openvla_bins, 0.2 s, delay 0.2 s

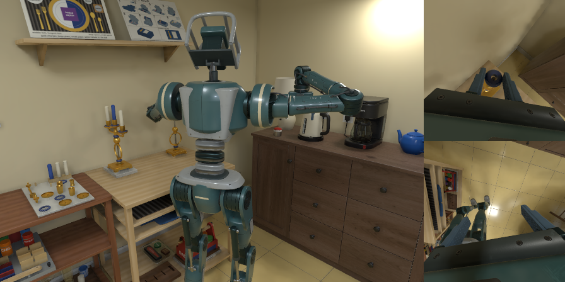R 422 -118 1380, 1 96 29, 93 10 -36, 110. L -273 -194 2064, 19 49 85, 97 6 -25, 37. Base. Camera 696, -2 -96 -28

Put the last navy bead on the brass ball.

128 128 128 128 128 128 255 128 147 133 128 128 128 59 128 128 128
